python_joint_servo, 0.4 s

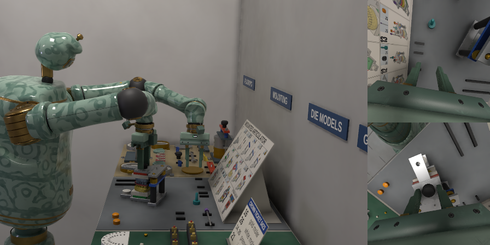R joints 113 10 -102 102 -106 93 -94, 410 15 984, -1 0 -100, 42 91 0, 39. L joints 110 17 -114 65 -85 83 -79, 599 93 962, -2 -19 -98, -100 10 0, 39. Torso joints 295. Base. Camera 441 -1476 1426, 7 98 -19, 100 -7 3
right.servo_j([1.975, 0.175, -1.777, 1.785, -1.842, 1.631, -1.632])
right.gripper.move(0.039)
left.servo_j([1.928, 0.294, -1.990, 1.128, -1.485, 1.451, -1.379])
left.gripper.move(0.039)
torso.move(0.295)
base.move(0.000, 0.000, 0.000)

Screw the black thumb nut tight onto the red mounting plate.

right.servo_j([1.972, 0.175, -1.777, 1.786, -1.844, 1.629, -1.630])
right.gripper.move(0.018)
